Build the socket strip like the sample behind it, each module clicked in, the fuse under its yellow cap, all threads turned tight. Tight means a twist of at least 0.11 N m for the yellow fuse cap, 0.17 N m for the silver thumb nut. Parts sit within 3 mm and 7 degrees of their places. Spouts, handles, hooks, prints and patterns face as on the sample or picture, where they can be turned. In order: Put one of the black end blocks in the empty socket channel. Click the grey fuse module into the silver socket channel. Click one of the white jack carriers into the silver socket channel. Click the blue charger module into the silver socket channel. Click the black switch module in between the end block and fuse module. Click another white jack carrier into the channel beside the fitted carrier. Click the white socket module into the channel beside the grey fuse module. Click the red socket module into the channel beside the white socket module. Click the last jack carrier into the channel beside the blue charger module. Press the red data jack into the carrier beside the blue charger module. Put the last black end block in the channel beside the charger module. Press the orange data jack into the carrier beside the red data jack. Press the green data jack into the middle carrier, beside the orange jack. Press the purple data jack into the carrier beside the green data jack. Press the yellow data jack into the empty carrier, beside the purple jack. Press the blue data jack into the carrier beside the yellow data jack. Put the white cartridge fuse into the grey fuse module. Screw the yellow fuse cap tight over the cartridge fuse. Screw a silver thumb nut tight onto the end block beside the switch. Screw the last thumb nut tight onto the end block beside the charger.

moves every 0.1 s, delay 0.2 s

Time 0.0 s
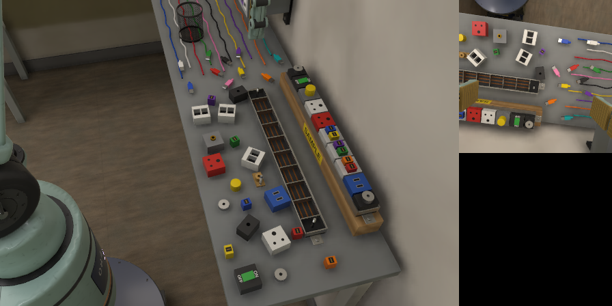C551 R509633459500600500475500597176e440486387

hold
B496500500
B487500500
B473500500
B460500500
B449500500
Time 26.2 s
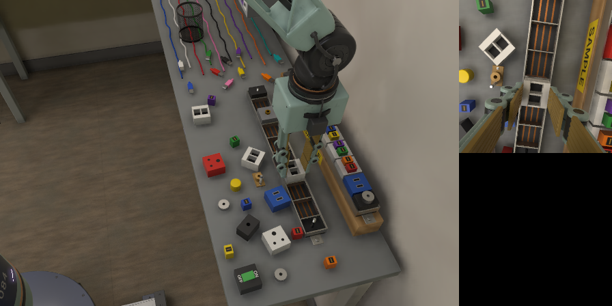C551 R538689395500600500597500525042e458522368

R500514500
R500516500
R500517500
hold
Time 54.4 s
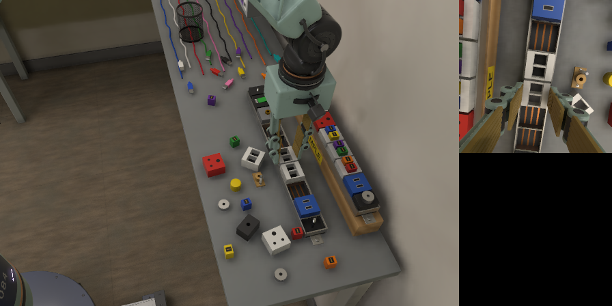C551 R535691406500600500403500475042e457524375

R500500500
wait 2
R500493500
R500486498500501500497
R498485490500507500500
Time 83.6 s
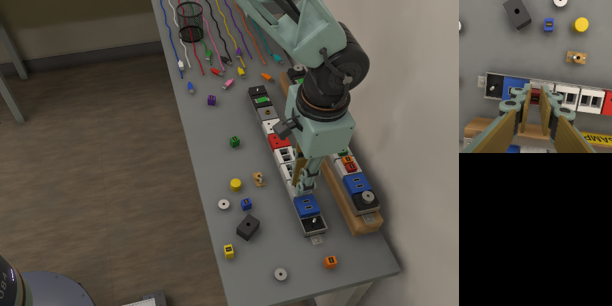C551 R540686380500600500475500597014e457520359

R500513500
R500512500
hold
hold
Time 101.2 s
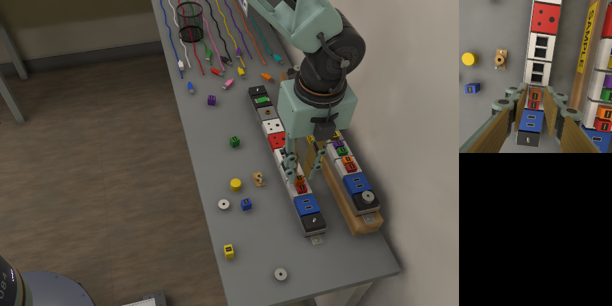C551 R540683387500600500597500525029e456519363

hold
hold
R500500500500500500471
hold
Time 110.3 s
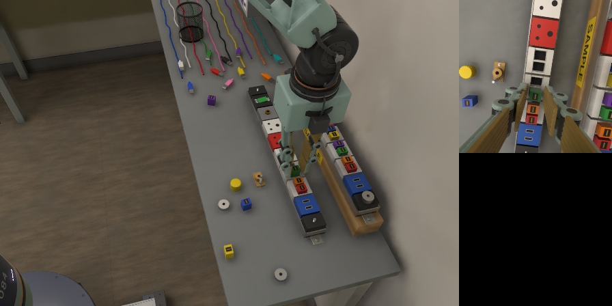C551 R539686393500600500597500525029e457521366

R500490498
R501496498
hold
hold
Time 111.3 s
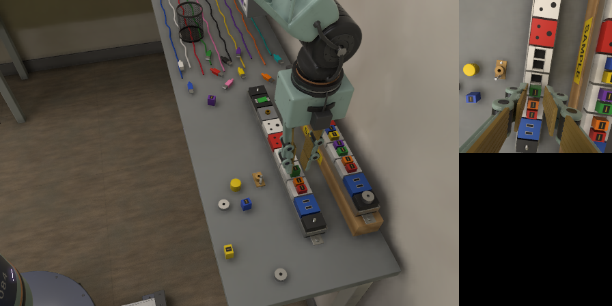C551 R539682392500600500597500525028e455519365

hold
hold
R500501500
R500503500
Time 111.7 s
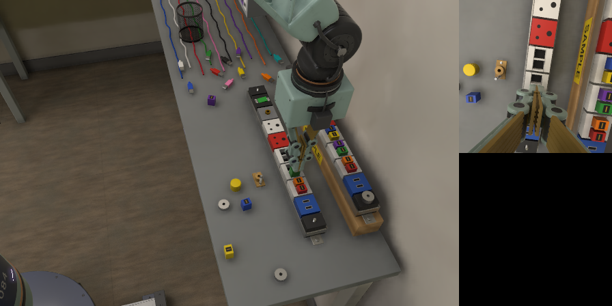C551 R539682392500600500597500525000e455519365

R500507500
R500511500
R500514500
R500515500
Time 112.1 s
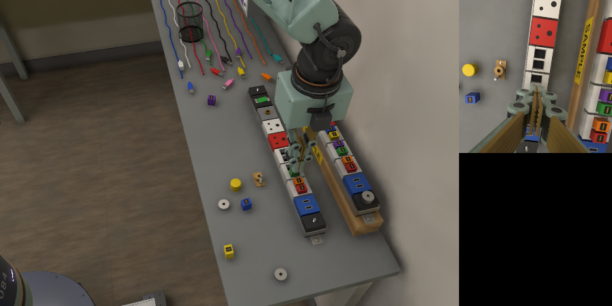C551 R539684392500600500597500525000e456520366

R500520500
R500521500
R500522500
R500525500
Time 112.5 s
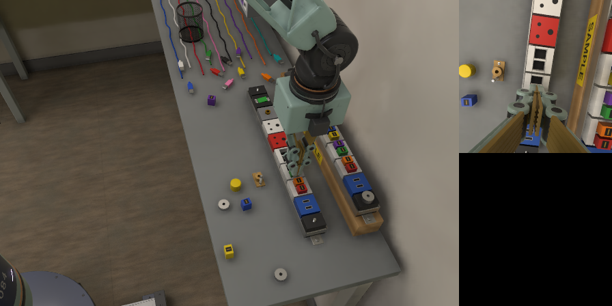C551 R539687392500600500597500525000e457521366

R500526500
hold
R502502501
hold
hold
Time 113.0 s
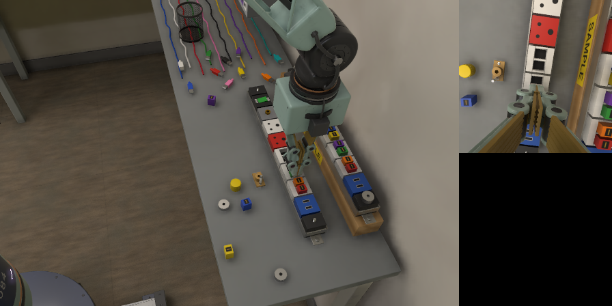C551 R539687392500600500597500525000e457522366

hold
hold
R500504500
R500506500
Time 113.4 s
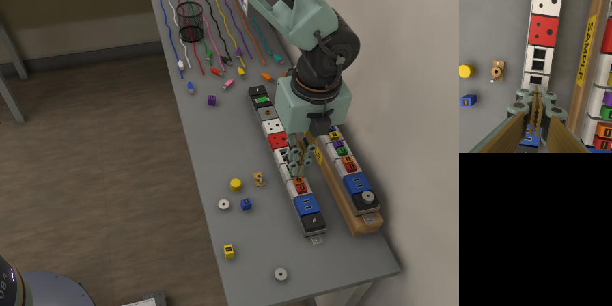C551 R539687393500600500597500525000e457522366

R500511500
R500517500
R500521500500500500500
R501524500
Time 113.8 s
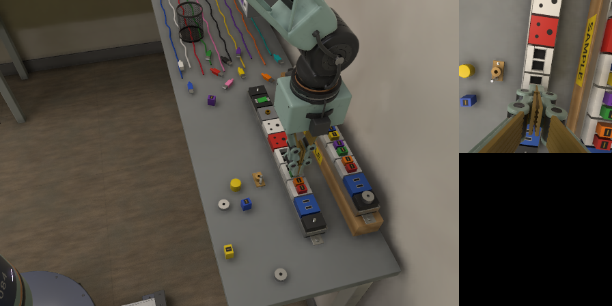C551 R539687393500600500597500525000e457522366

hold
R501525500
hold
hold
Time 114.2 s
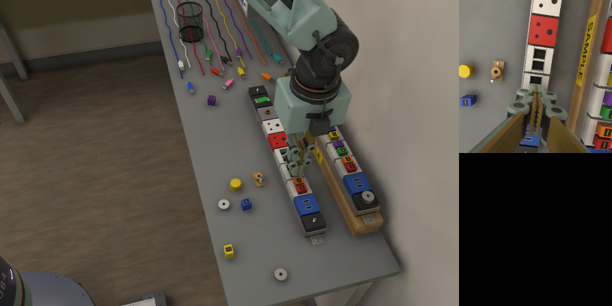C551 R539687393500600500597500525000e458522366

R500518500
R500511500
R499501502
R496493505500501500524
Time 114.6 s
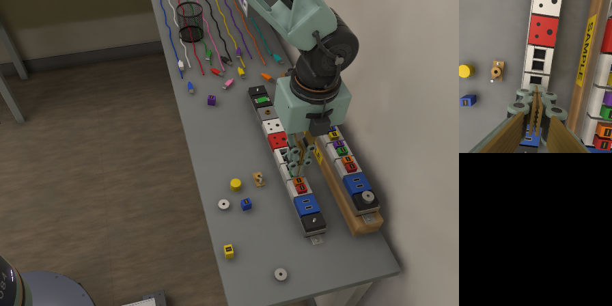C551 R539687393500600500597500525000e457522366

R488491517500503500500
R479493529500506499500
R472498540500508500500
R467500545500509500500
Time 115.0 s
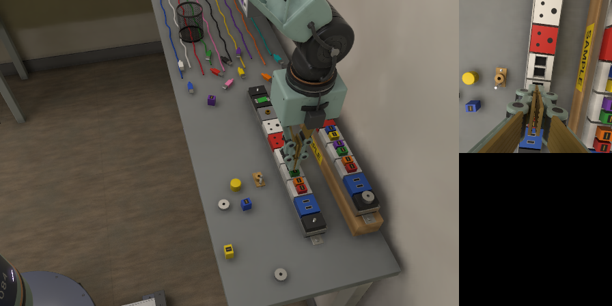C551 R536684397500600500597500522005e455520367

R466501547500509500500
R465502547501509501500
R466502546501509501500
R466504546501509501500
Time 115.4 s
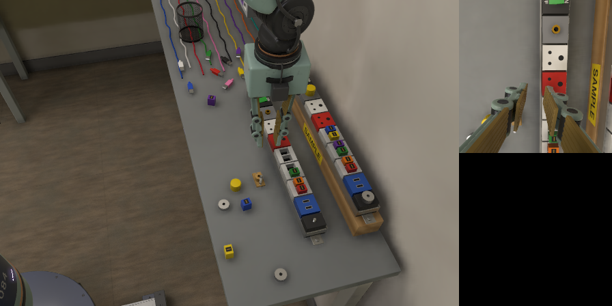C551 R523685415502600499600499509030e447517378

R465505548501508501500
R466506547501508501500
R465506547501509501500
R466505546502509501500
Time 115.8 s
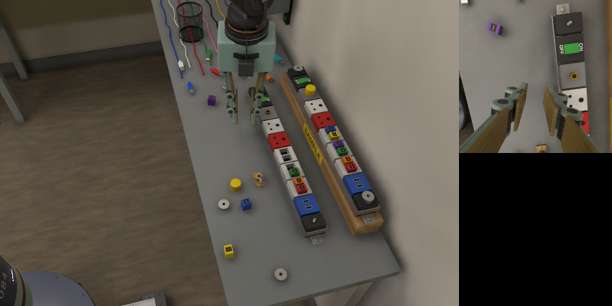C551 R508686434501600499600498497030e440516389

R467505545502509501500
R470505541502508501500
R478504530501505501500
R488502517501503501500
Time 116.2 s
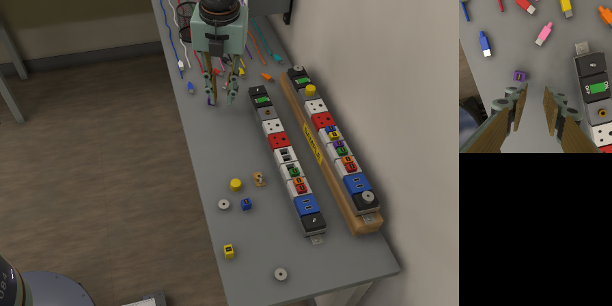C551 R494688453502600499599498484030e433517401

R496501507
hold
hold
R500500499
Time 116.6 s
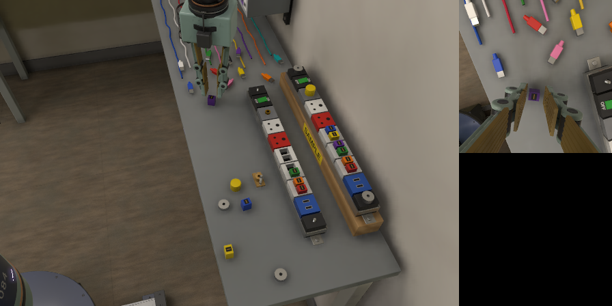C551 R489689460501600499598499480030e430518406

hold
hold
hold
hold
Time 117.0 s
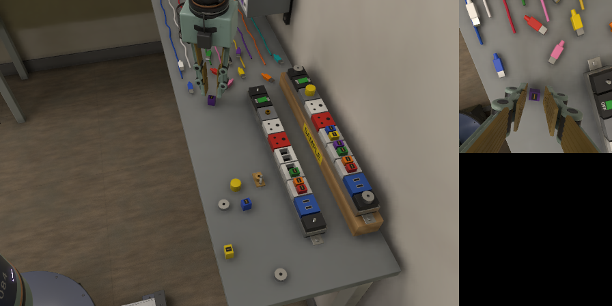C551 R489689460501600500598499480030e430518406

hold
R499502500
R499504500
R500507500
R500510500
R500509500
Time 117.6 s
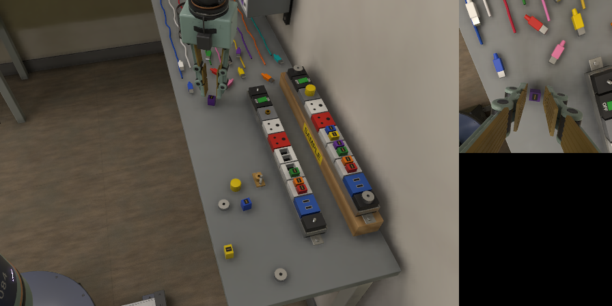C551 R489690460501600500598499480030e430518406

R500506500
hold
R500500500500500500480
hold
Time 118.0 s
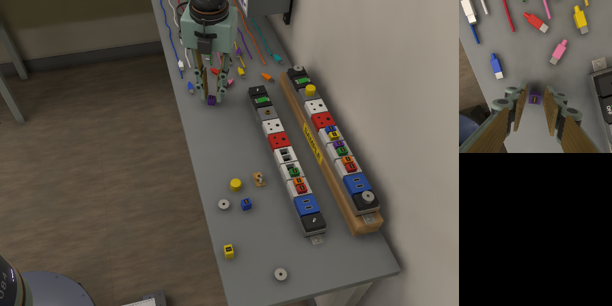C551 R489693460501600500598499480030e431520407

hold
hold
hold
hold
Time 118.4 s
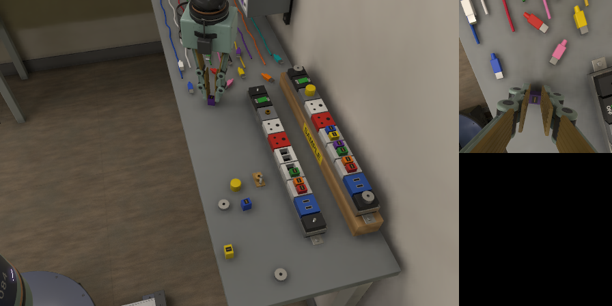C551 R489693460501600500598499480019e431520407

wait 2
R503497495500499500500
R508493489500498500500
R518484476501495500500
R528477465500492501500
R534473456500491501500
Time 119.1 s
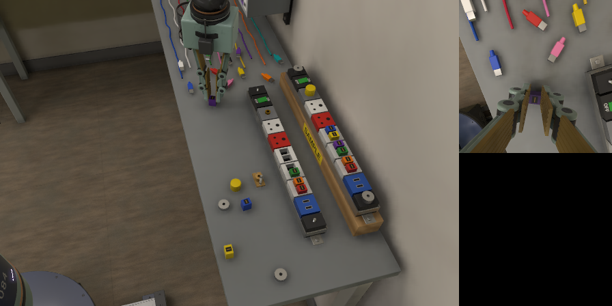C551 R491692458501600500598499481018e432519406

R537476454500491500500
R537485453499490499500
R537493453498490499500
R537499453498490499500
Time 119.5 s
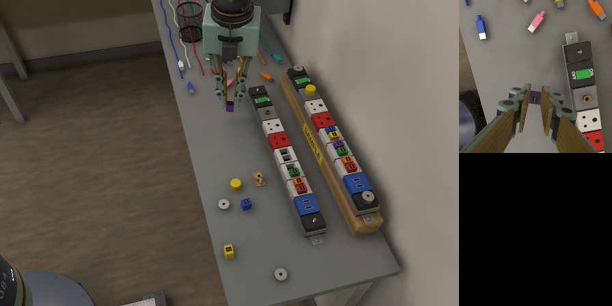C551 R502683444500600501600500492018e435514392

R537501453498490499500
R537502453499490499500
R537502454499490499500
R536501455499490499500
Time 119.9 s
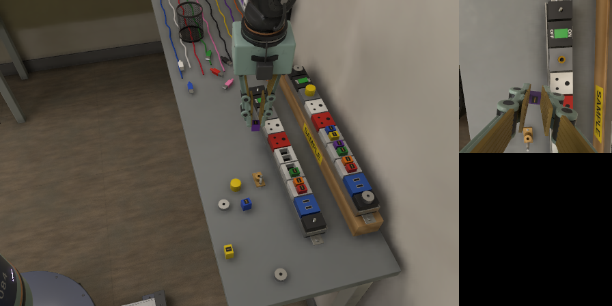C551 R519680422500600501600500508018e443515381

R533501459499491499500
R523501470498494499500
R513501483498497498500
R505501494498499498500
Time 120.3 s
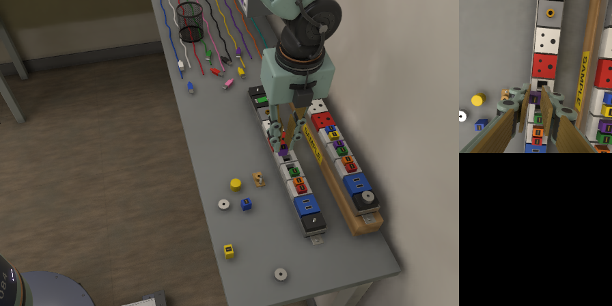C551 R533681404499600501597501522018e452518371

hold
hold
R500500501
hold
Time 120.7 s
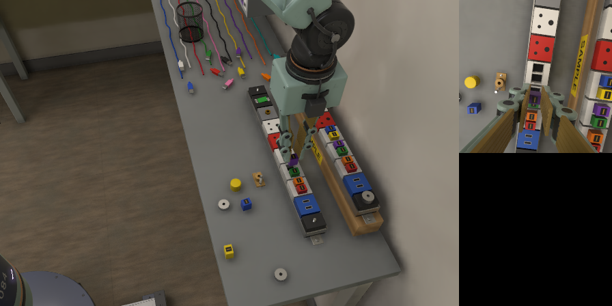C551 R537681399500600500597500525018e453519369

hold
hold
R500500501
hold
hold
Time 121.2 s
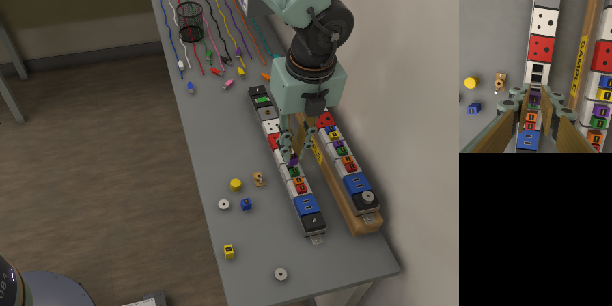C551 R537681399500600500597500525018e453519369

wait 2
R500501499
R500504499
R500508499
R500512500
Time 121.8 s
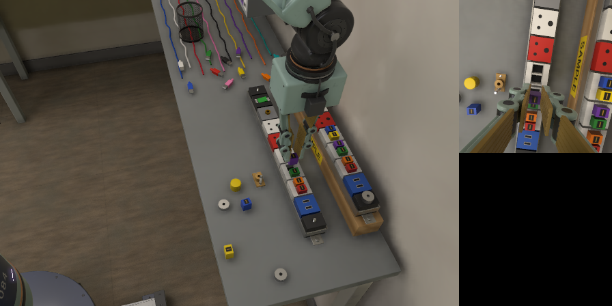C551 R537681399500600500597500525018e453519369

R500514500
R500511500
R500506500
hold
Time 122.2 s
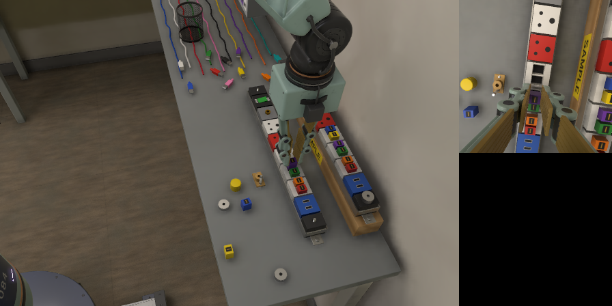C551 R537685399500600500597500525018e455521370

hold
R500504500500500500510
hold
hold
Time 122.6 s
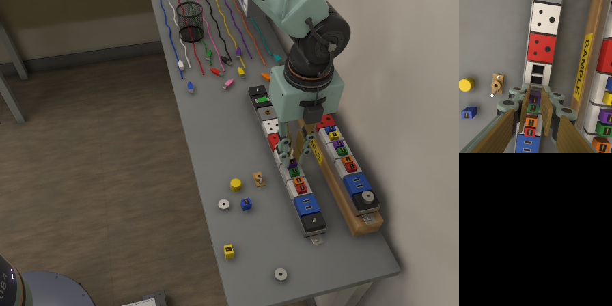C551 R537686399501600500597499525018e455521370

hold
R500495499
R500487498
R501484496
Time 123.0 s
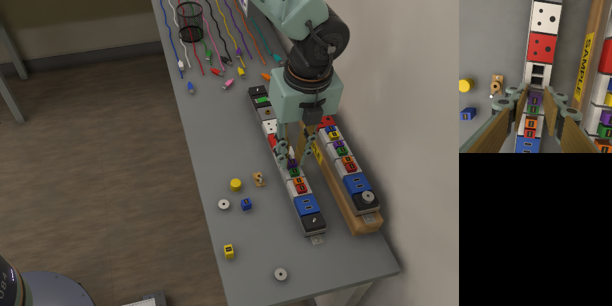C551 R537687399501600500597499525029e456521370

R502490495
R502499495
hold
hold
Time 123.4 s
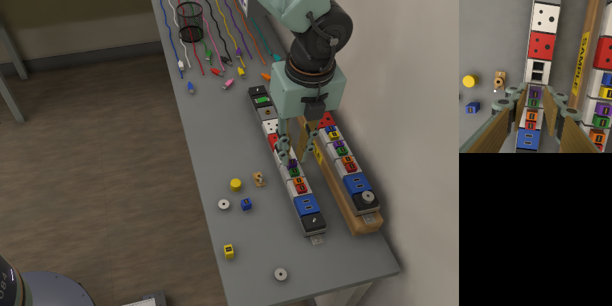C551 R537682398501600500597499525029e454519369

R500500500500500500471
hold
hold
hold
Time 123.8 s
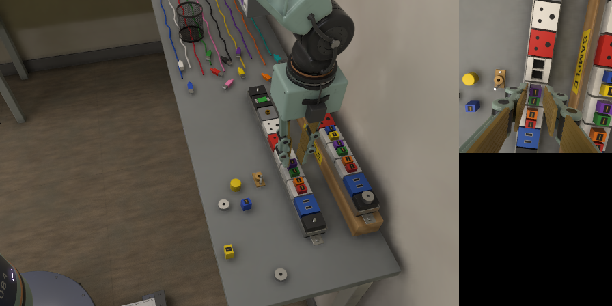C551 R538683397501600500597499525028e454519368

hold
hold
hold
R500501500
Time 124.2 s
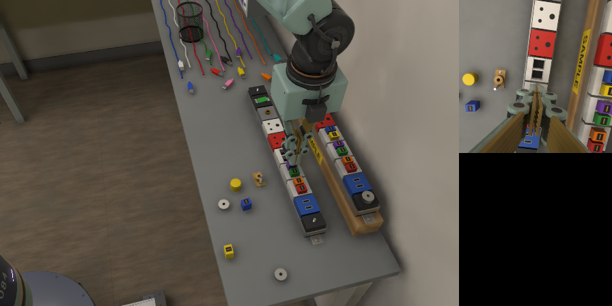C551 R538683397501600500597499525000e454519368

R500503500
R500507500
R500511500
R500513500
R500516500
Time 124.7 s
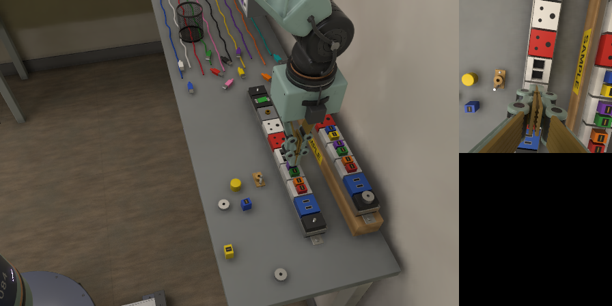C551 R538684397501600500597500525000e455520368

R500521500
R500524500
R500524500
R500525500
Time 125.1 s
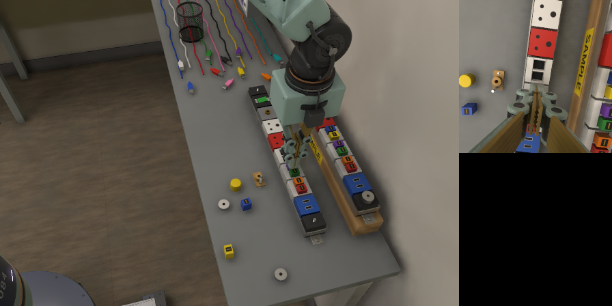C551 R538686397501600500597499525000e456521369

R500526500
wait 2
R500520500
R500513500
R499503499501499500500
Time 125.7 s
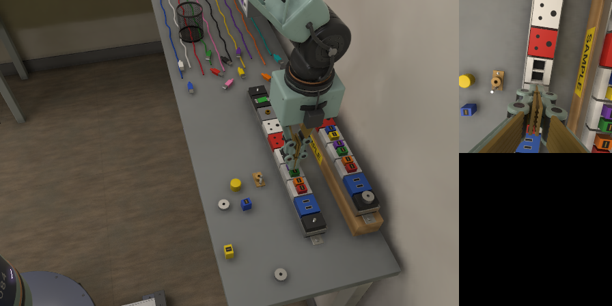C551 R538687397501600499597499525000e456522369

R497494496501496500524
R491491486500488500500
R483492476500479500500
R476498466500471500500
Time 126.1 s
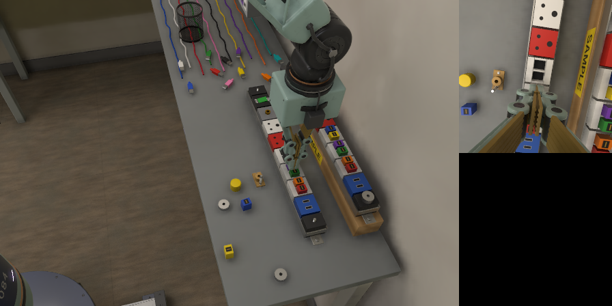C551 R537686397501600500596499527000e455521368

R472500461500466500500
R470501458499464501500
R470502457499463501500
R470504457499463501500
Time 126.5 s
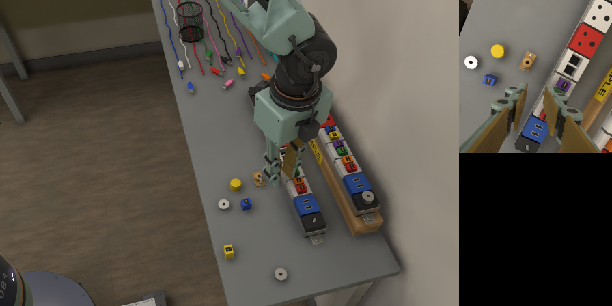C551 R530685386501600501583499555030e450514361

R470505457498463501500
R470505458498463501500
R471506459498463501500
R472505459498465501500
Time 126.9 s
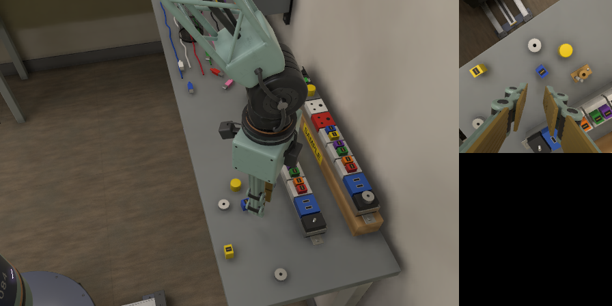C551 R516686366502600501538498593030e444508351

R474506463498468501500
R481504473498477501500
R489502485498486501500
R496501495
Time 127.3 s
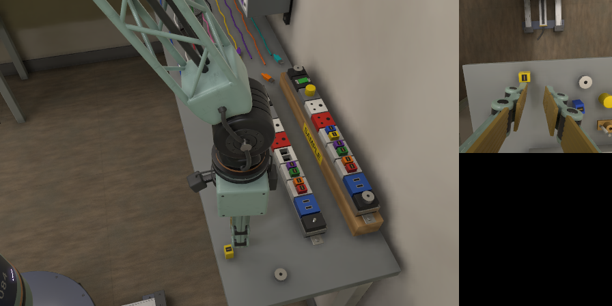C551 R505688350502600501488499599030e441504342

hold
R500500500499500501500
hold
hold
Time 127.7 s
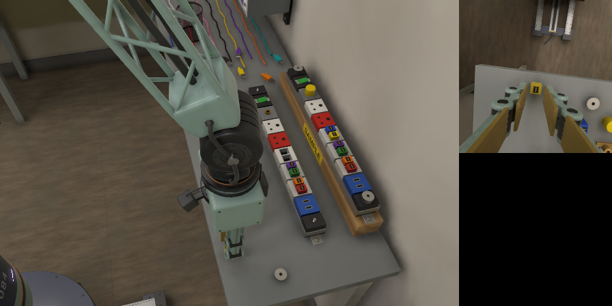C551 R502689346501600500476500597030e440503340

R500502501
R500504500
R500508500
R500511500
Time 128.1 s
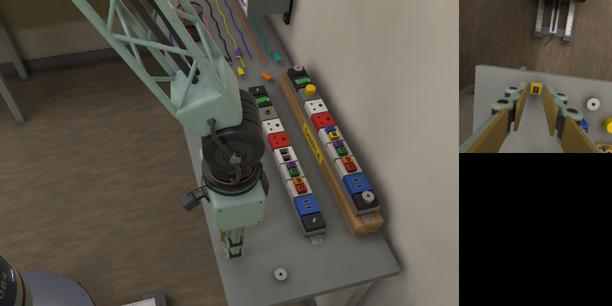C551 R502689346501600500476500597030e440503340

R500510500
R500506500
hold
hold
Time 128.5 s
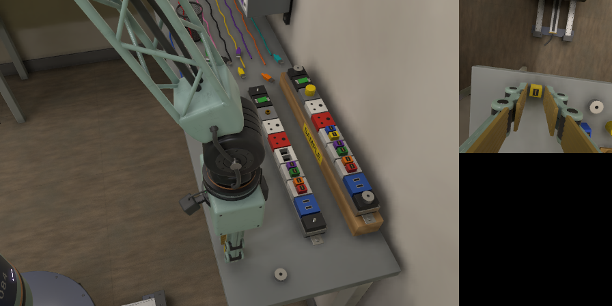C551 R502693346501600500476500597030e443505340

R500500500500500500480
hold
hold
hold
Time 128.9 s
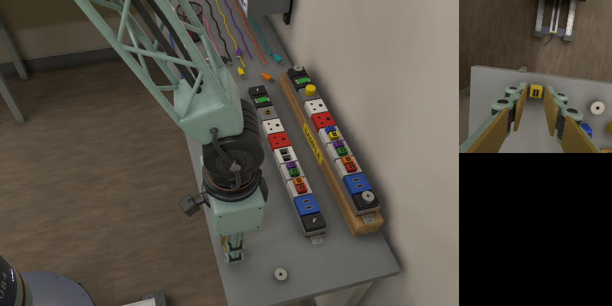C551 R502693346501600500476500597030e443506340

hold
hold
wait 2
R502498504500497500500
R506494510500492500500
